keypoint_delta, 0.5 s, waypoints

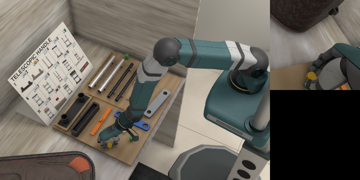R -105 1420 801, 0 100 0, -99 -1 -15, 19, tips 15 28 124, 21 63 126, 4 63 125. Base. Camera 1456, 0 79 62, 100 -1 0

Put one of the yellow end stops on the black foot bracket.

R500501500483499497519500503t502515496i499489497m500496498 B500500500
